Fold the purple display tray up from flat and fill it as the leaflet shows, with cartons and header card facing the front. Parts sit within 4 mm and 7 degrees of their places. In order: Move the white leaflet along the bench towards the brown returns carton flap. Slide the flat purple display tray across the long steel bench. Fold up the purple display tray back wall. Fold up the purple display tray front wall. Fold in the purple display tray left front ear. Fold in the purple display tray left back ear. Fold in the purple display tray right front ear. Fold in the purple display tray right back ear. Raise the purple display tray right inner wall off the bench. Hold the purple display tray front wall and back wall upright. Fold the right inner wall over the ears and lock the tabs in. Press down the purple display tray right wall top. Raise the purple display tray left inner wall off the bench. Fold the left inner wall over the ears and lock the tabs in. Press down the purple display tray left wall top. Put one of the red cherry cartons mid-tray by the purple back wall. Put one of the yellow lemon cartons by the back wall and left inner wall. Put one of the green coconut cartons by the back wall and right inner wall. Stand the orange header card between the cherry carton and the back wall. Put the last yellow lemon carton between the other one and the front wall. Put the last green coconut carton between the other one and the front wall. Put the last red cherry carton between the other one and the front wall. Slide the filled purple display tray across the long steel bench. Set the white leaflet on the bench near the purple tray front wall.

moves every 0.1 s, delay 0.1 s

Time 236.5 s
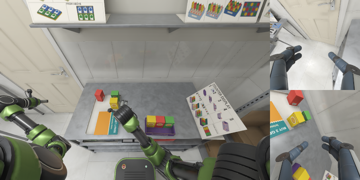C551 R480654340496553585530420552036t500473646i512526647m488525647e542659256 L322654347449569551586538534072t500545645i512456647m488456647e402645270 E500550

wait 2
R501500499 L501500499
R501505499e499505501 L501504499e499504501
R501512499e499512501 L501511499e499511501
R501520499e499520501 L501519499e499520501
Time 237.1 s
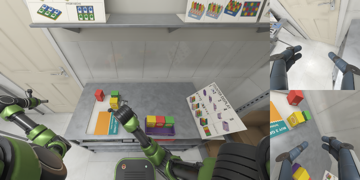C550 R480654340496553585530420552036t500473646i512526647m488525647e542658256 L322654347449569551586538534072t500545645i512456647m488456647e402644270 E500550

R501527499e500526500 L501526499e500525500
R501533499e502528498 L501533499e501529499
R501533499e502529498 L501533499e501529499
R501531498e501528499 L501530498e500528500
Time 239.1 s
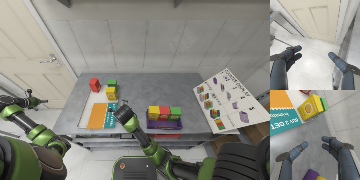C551 R480653340496553585530420552036t500473646i512526647m488525647e542659256 L322654347449569551586538534072t500545645i512456647m488456647e402645271 E500550

R491497485502494499500
R480496470503488498500
R469503453503481495500
R465514442502477492500
R465526436501474489500
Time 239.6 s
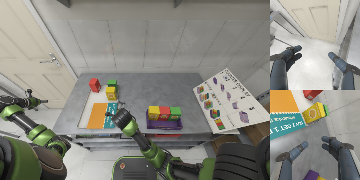C551 R474653333488551585523418552036t500473646i512526647m488525647e543659253 L322654347449569551586538534072t500545645i512456647m488456647e402645270 E500550

R468534435500473486500
R473544441499474484500
R478551451499477483500
R484552473500484487500
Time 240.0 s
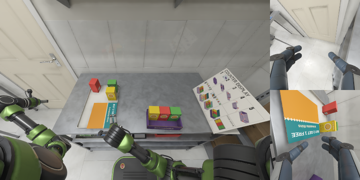C550 R463662313472553580496416554036t500473646i512526647m488525647e547660248 L322654347449569551586538534072t500545645i512456647m488456647e402645271 E500550

R489546493501490492500
R493532505
R497518506501498499500
hold
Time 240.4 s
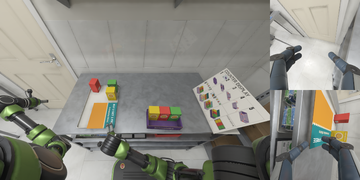C550 R459677308468556576479417552036t500473646i512526647m488525647e549660246 L322654347449569551586538534072t500545645i512456647m488456647e402645271 E500550

hold
hold
hold
R499501504
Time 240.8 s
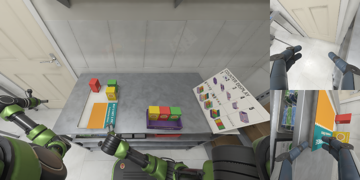C550 R458679308467556576478417551036t500473646i512526647m488525647e550660246 L322654347449569551586538534072t500545645i512456647m488456647e402645271 E500550

R497502509500501500500
R496501510
R497500509
hold
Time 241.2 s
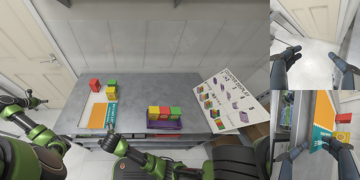C551 R457680311468556576479417552036t500473646i512526647m488525647e548660247 L322654347449569551586538534072t500545645i512456647m488456647e402645271 E500550

R500497502
R501493500502500500500
R501490500503500501500
R500487500504500501500
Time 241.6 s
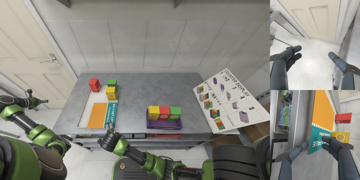C550 R457679312468556577478417551037t500471646i512526647m488525647e547660247 L322654347449569551586538534072t500545645i512456647m488456647e402645271 E500550

R500487502504500502500t500503499
R498489505504500502500
R497491508504500502500t500504499
R497494509504500501500
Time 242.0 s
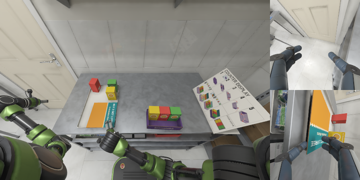C550 R456675313467552579480415548037t500472645i512526647m488525647e547660247 L322654347449569551586538534072t500545645i512456647m488456647e402645271 E500550

R497496508503500501500t500501500
R498498506t500499500
hold
hold
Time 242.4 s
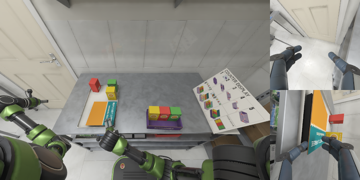C551 R455674315467550580481413546035t500473645i512526647m488525647e546660248 L322654347449569551586538534072t500545645i512456647m488456647e402645271 E500550

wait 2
R501499504
R500498509
R500497513
R500497514
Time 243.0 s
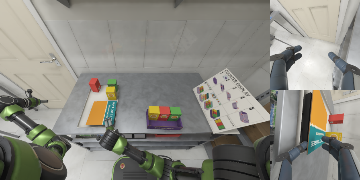C550 R455674317467549580481413546036t500473645i512526647m488525647e545660248 L322654347449569551586538534072t500545645i512456647m488456647e402645271 E500550

R500497514
R500498513
R500499512
R500499510501500500500
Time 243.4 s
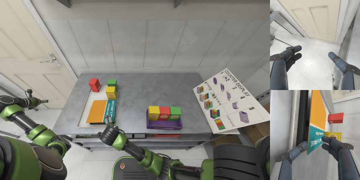C551 R455673322466549580481413546036t500473645i512526647m488525647e544659250 L322654347449569551586538534072t500545645i512456647m488456647e402645271 E500550

R501499509
R501499507
hold
R500499502
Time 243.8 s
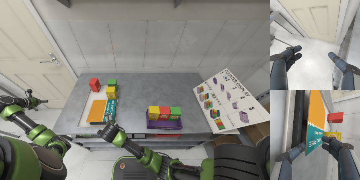C551 R455673325467549581481413545036t500473645i512526647m488525647e542659251 L322654347449569551586538534072t500545645i512456647m488456647e402645271 E500550

hold
R501499500
hold
hold
hold
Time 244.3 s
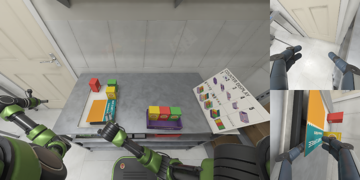C551 R454673326466549581481413545036t500473645i512526647m488525647e542659251 L322654347449569551586538534072t500545645i512456647m488456647e402645271 E500550

R500500499501500501500t500503500i500496500m500496500
R500501499502500501500t500504500i500495500m500495500
R500501499503500501500t500504500i500495500m500495500
R501501498503500501500t500504500i500495500m500495500
R502501497503500501500t500504500i500495500m500495500
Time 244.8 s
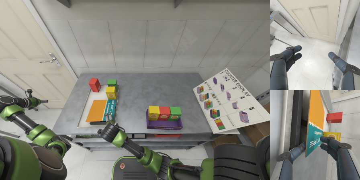C551 R454674326466547582482412543027t500477645i512521647m488521647e543659250 L322654347449569551586538534072t500545645i512456647m488456647e402645271 E500550

R502502497503500502500t500504500i500495500m500495500
R502502497503500502500t500504501i500495500m500495500
R502502498503500502500t500504501i500495500m500495500
R501501498503500501500t500505500i500495500m500495500
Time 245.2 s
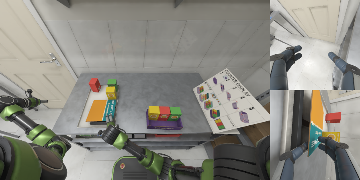C551 R454674325465544583483410540017t500481646i512515647m488515647e545660249 L322654347449569551586538534072t500545645i512456647m488456647e402645271 E500550

R501501497503500501500t500506500i500495500m500494500
R501501497503500501500t500506500i500495500m500494500
R502501497503500501500t500506500i500495500m500494500
R502500498503500501500t500506500i500494500m500494500
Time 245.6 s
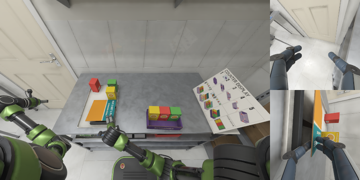C551 R455675325465541584484409538004t500488646i512510647m488509647e546660248 L322654347449569551586538534072t500545645i512456647m488456647e402645271 E500550

R502497498504500502500t500506500
R502488495508500504500t500510495i500492496m500493496
R504475491513500506500t500519489i500485492m500485492
R507458484520500508500t500526483i500479488m500479488
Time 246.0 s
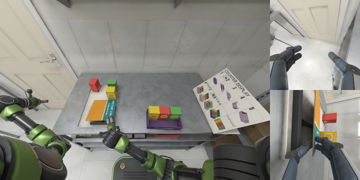C551 R455673324464535586487406532000t500491646i512508647m488506647e548660247 L322654347449569551586538534072t500545645i512456647m488456647e402645271 E500550

R510443479524500510500t500524485m500480489
R510432481522499509500t500524485i500478488m500479488
R511426488517498506500t500523486m500478488
R519428501510496502500
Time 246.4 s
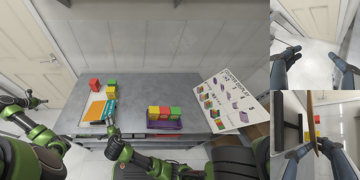C550 R457655319461511592496401510000t500493644i512507647m488506647e555661244 L322654347449569551586538534072t500545645i512456647m488456647e402645271 E500550

R529434514504493497500
R544448527501490493500
R555462536500487491500
R563474540501485489500
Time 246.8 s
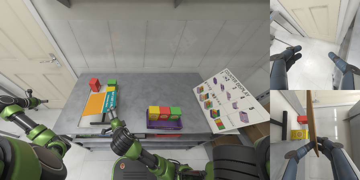C550 R466635324454508589492400505000t500493644i512507647m488506647e555661244 L322654347449569551586538534072t500545645i512456647m488456647e402645271 E500550

R566480542502485489500
R566482542504485489500
R566483542506485489500t500522488
R568483540508484489500
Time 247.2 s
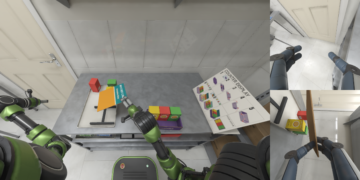C550 R486629337441513580479402501000t500493644i512507647m488506647e557661242 L322654347449569551586538534072t500545645i512456647m488456647e402645271 E500550

R571483537510483488500
R574483531512483488500
R576483527514482488500
R578483522515481487500
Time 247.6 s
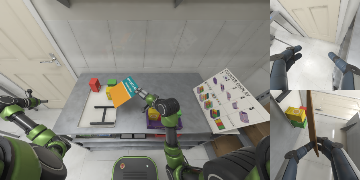C551 R507624349428513568469406486000t500493644i512507647m488506647e556661247 L322654347449569551586538534072t500545645i512456647m488456647e402645271 E500550

R579483520516479487500
R579483519518478486500
R579483519519476486500
R579484519520473487500
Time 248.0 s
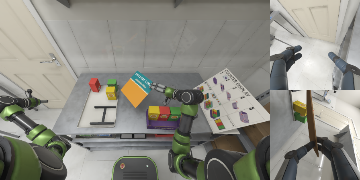C551 R531619356416514552462416462000t500493644i512507647m488506647e559659259 L322654347449569551586538534072t500545645i512456647m488456647e402645270 E500550

R579483518521470488500
R579483517522468490500
R578483513524466491500
R574484504528464492500
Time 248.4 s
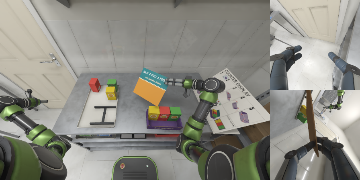C551 R555614361405516526470432433000t500493644i512507647m488506647e572653276 L322654347449569551586538534072t500545645i512456647m488456647e401645270 E500550

R566486491532463492500i500477487m500477487
R550490473537466491500
R534493459539471491500
R520496456535478491500
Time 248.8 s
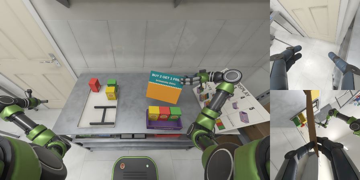C551 R574610357403522494498462407000t500493644i512507647m488506647e587643288 L322654347449569551586539534072t500545645i512456647m488456647e401645270 E500550

R511497462529484492500
R506499475519490495500
R503499486
R502500494
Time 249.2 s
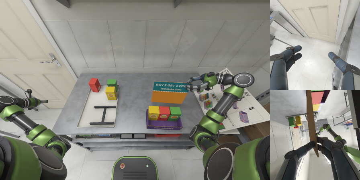C551 R579610346407533486512492401000t500493644i512507647m488506647e591644285 L322654347449569551586538534072t500545645i512456647m488456647e401645270 E500550

R501500497501499500500
Rt500521488
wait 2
R500499499
R498506498501499501500
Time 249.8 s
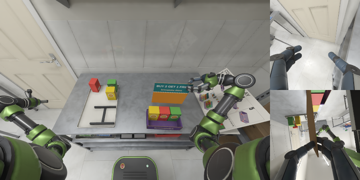C551 R579610345407534485514493401000t500493644i512507646m488506647e591644284 L322654347449569551586539534072t500545645i512456647m488456647e401645270 E500550

R494518496502497502500
R493532493503496503500
R494540491
R497540490501497501500
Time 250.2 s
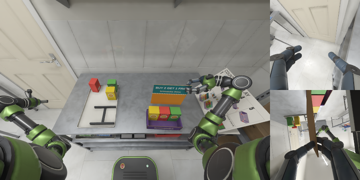C551 R578614345407532483516495401000t500493644i512507646m488506647e589646282 L322654347449569551586539534072t500545645i512456647m488456647e401645270 E500550

R499532488
R500521489500498500500
R500512491t500520489m500476486
hold
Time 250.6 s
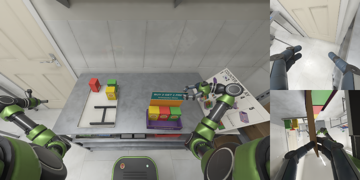C551 R577625341407532481519496402000t500493644i512507646m488506647e584650277 L322654347449569551586538534072t500545645i512456647m488456647e401645270 E500550

hold
hold
hold
R501501499500499499500
hold
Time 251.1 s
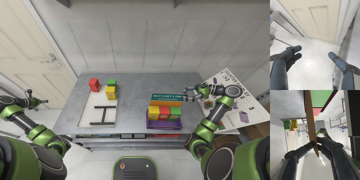C551 R577627340407532481519496402000t500493644i512507646m488506647e584650276 L322654347449569551586538534072t500545645i512456647m488456647e401645270 E500550

R502501499
R501500498500499499500
hold
hold
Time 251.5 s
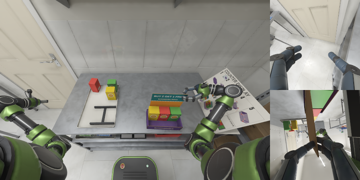C551 R577627340408533480520496402000t500493644i512507646m488506647e584650276 L322654347449569551586538534072t500545645i512456647m488456647e401645270 E500550

hold
R500502499500500499500
R499505499500500498500
R498509499
R499513499
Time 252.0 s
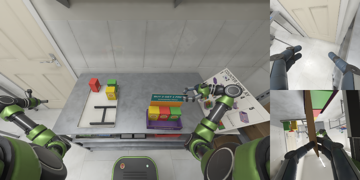C551 R577628340408534479520496402000t500493644i512507646m488506647e584650276 L322654347449569551586539534072t500545645i512456647m488456647e401645270 E500550

R499521499
R500529499500501500500
R500533499501501500500
R501532498
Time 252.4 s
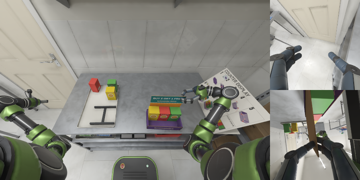C551 R576633340408534480520496402000t500493644i512507646m488506647e582651274 L322654347449569551586538534072t500545645i512456647m488456647e401645270 E500550

R501525498t500520490i500477486
R501516498
R500509499
hold
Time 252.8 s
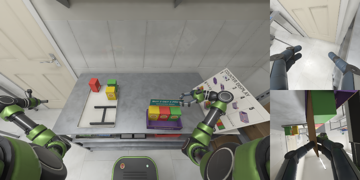C551 R576642340408534481519496402000t500493644i512507646m488506646e580653271 L322654347449569551586538534072t500545645i512456647m488456647e401645270 E500550

R500502499
hold
hold
R501499498501500500500
hold
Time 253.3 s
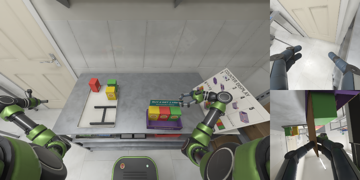C551 R576643340408535481519496402000t500493644i512507646m488506646e580653271 L322654347449569551586538534072t500545645i512456647m488456647e401645270 E500550

hold
R501502499500500502500
R501504499501500503500
R501505499
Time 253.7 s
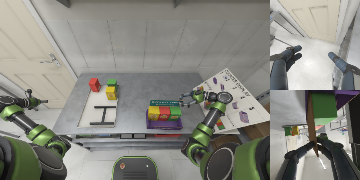C551 R576644340408534481519497402000t500493644i512507646m488506646e580653271 L322654347449569551586538534072t500545645i512456647m488456647e401645270 E500550

R501504499501500502500
hold
hold
hold
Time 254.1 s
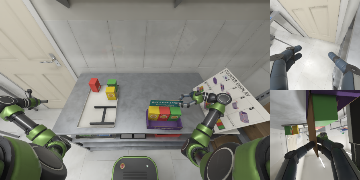C551 R576645340407532481519498402000t500492644i512507646m488506646e579654270 L322654347449569551586538534072t500545645i512456647m488456647e401645270 E500550

Rt500515493i500482490m500481490
Rt500505498i500494497m500493497
Rt500499500i500501500m500501500
Rt500498500i500502500m500502500
Rt500497500i500503500m500503500
Rt500496500i500504500m500504500
R500500498t500487500i500512500m500513500
Rt500479501i500519500m500520500
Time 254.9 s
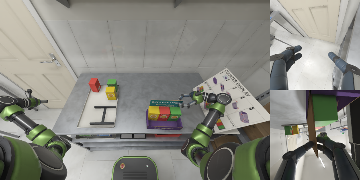C551 R577645340407532481519498402006t500487645i512511647m488510647e579654270 L322654347449569551586538534072t500545645i512456647m488456647e401645270 E500550

Rt500474501i500524500m500526500
Rt500483500i500519500
hold
hold
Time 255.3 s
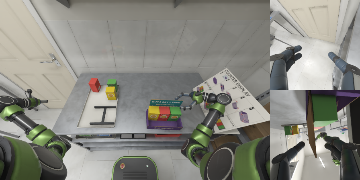C551 R576645340407532481519498402055t500462646i512535647m488535647e579654270 L322654347449569551586538534072t500545645i512456647m488456647e401645270 E500550

Rt500499500
hold
R503499500
R514495502
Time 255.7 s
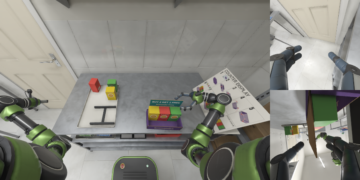C551 R576645340407532481519498402060t500461645i512538647m488538647e579654270 L322654347449569551586538534072t500545645i512456647m488456647e401645270 E500550

R527488504
R534473506
R533459505
R523447503
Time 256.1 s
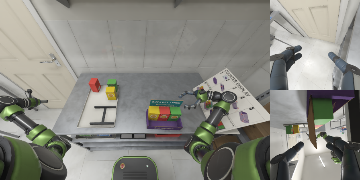C551 R584640342407532481519498402060t500461645i512538647m488538647e584651273 L322654347449569551586538534072t500545645i512456647m488456647e401645270 E500550

R512444501
R504457499
R501474499
hold
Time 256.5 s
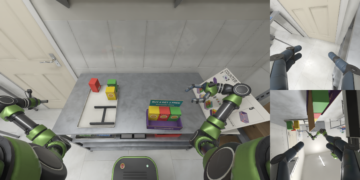C551 R588625343407532481519498402060t500461645i512538647m488538647e591646279 L322654347449569551586539534072t500545645i512456647m488456647e401645270 E500550

hold
hold
hold
R516495487503505497500 L520497503501500500500t500506500i500494500m500494500
R533489474505512494500 L541494507503500500500
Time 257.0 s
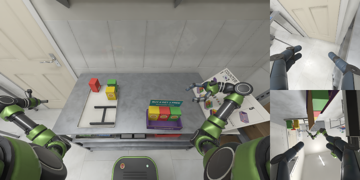C551 R588623343407532481519498402060t500461645i512538647m488538647e591646280 L322654347449569551586539534072t500545645i512456647m488456647e401645270 E500550

R551484461508518491500 L562492511504501500500
R561481454508522490500 L574489513504502500500
R565480451508523490500 L578489514504502499500
R564479451506522490500 L579489515504503498500
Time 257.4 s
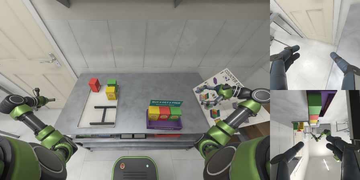C551 R601620334408540499503504400060t500461645i512538647m488538647e596646273 L337652350449567554586538534083t500551645i512451647m488451647e411650269 E500550

R556481456505520492500 L579490515504503496500
R546484464503516494500 L579491515503504495500
R529490476502510496500 L579491515503505495500
R515494487 L578492515502506494500
